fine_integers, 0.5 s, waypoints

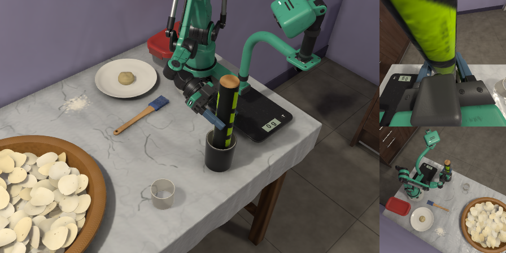R 176 280 174, -16 93 -34, 98 17 0, 45. Camera 714 710 850, -48 -50 -72, -74 67 4
17614,27961,17380,-13053,-15588,-9186,4509

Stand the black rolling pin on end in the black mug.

17601,27824,14962,-13052,-15577,-9184,3507
